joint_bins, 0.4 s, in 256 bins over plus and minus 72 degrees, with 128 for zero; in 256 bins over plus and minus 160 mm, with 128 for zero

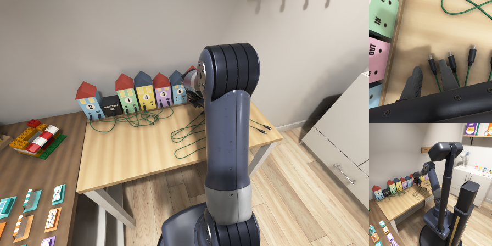R joints 6 37 82 -27 49 72, 577 -131 45, 20 -36 -91, -88 -47 -1, 32. Torso joints 326. Base. Head -16 48. Camera 17 131 601, 64 -19 -74, -28 -96 0

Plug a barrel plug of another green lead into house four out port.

128 129 128 128 127 128 73 128 128 128 128 128 128
